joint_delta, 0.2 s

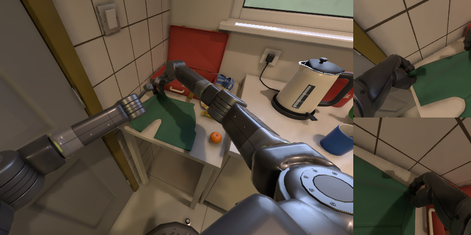R joints 71 28 -51 42 67 -56 -17, 705 -299 875, 3 1 -100, 94 35 3, 2, tips 16 40 122, 23 57 124, 6 57 124, -10 43 56, -22 42 51. L joints 78 -2 -86 72 27 -84 110, 589 -103 907, 25 -21 -94, -87 -47 -12, 1, tips 16 -41 122, 23 -58 125, 5 -57 124, -10 -43 56, -22 -42 51. Torso joints 285. Base. Head -30 44. Camera 88 -44 1377, 59 -36 -72, -50 -86 2

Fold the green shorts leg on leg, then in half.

R493522510538510493496498t501507498i500496499m500496499r500500500l501499501 L507495504511499479505499t500492497i500504498m500504498r500500500l501500500 B500500500
